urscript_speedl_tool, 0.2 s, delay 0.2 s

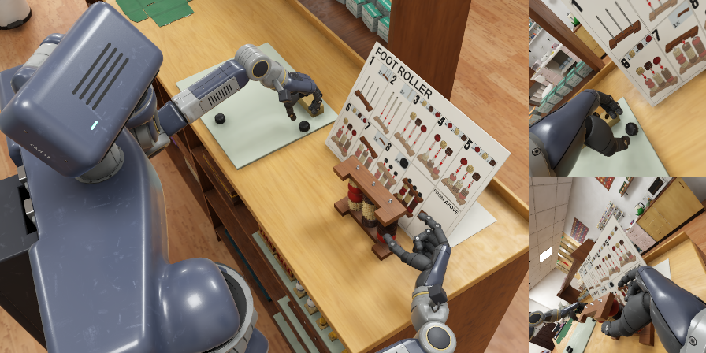R 189 975 625, -52 0 86, 86 0 52, 50, tips 15 3 124, 15 91 125, 6 44 75, -10 40 66, -21 39 60. L -4 1049 1048, -1 100 0, -90 0 -44, 41, tips 15 -19 124, 23 -75 126, 6 -75 125, -10 -40 66, -22 -39 60. Base. Camera 1972, -8 78 62, 100 10 0

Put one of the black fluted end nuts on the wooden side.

speedl(in_tool([0.002, 0.002, 0.022, 0.00, 0.00, 0.00]), a=5) # right
rq_move(123) # right
set_thumb([0.000, 0.000, 0.000]) # right
set_index([0.000, 0.000, 0.000]) # right
set_middle([0.000, 0.000, 0.000]) # right
set_ring([0.000, 0.000, 0.000]) # right
set_little([0.000, 0.000, 0.000]) # right
speedl(in_tool([-0.002, 0.000, 0.039, 0.00, 0.00, 0.00]), a=5) # left
rq_move(147) # left
set_thumb([0.000, 0.000, 0.000]) # left
set_index([0.000, 0.000, 0.000]) # left
set_middle([0.000, 0.000, 0.000]) # left
set_ring([0.000, 0.000, 0.000]) # left
set_little([0.000, 0.000, 0.000]) # left
set_base([0.000, 0.000, 0.00])
